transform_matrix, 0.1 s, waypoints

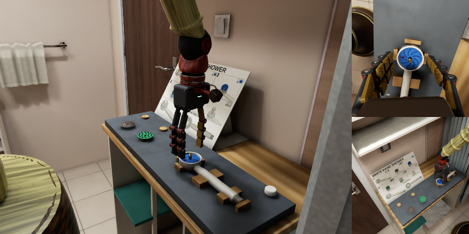R 536 79 92, -1 0 -100, 99 13 -1, 74. Camera 134 -407 422, 55 75 -36, 81 -58 2
matrix: -0.134 0.991 -0.010 0.536 0.991 0.134 -0.002 0.079 0.000 -0.011 -1.000 0.092; gripper: 0.074

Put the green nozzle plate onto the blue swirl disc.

matrix: -0.135 0.991 -0.011 0.534 0.991 0.135 -0.002 0.101 0.000 -0.011 -1.000 0.106
